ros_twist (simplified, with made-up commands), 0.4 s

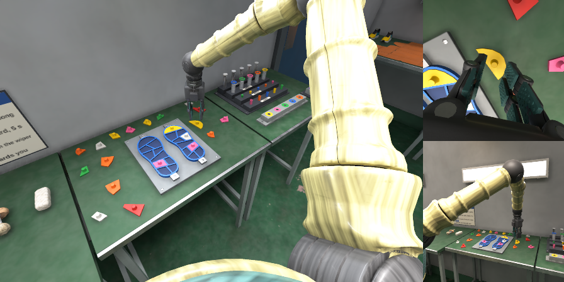R 808 -406 926, -1 1 -100, -56 -83 0, 33. Base. Camera 120 -46 1481, 61 -39 -69, -54 -84 0

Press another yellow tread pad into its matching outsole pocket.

twist: {linear: {x: 0.002, y: -0.006, z: -0.090}, angular: {x: 0.01, y: 0.01, z: 0.00}}
gripper: {position: 0.019}
cmd_vel: {linear: {x: 0.000, y: 0.000}, angular: {z: 0.000}}
